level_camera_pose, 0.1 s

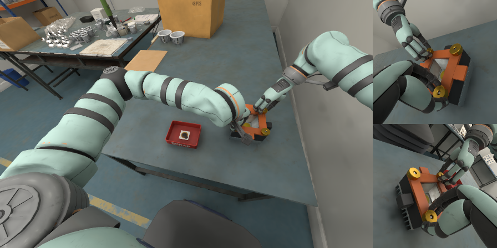R 250 380 301, 0 100 0, -95 0 -31, 22, tips 13 22 104, 18 57 105, 3 57 105. L 134 380 234, 0 100 -1, -74 0 -67, 22, tips 13 -23 104, 18 -57 105, 3 -57 105. Base. Camera 465, -9 82 56, 99 11 0
R563595325500600500405500469022t500500500i500500500m500500500 L534595309500600499426500433022t500500500i500500500m500500500 B500500500

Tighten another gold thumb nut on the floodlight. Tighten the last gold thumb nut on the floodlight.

R562595325500600500401500484007t500503499i500496499m500498499 L533595309500600499416500445007t501494499i500504499m500501500
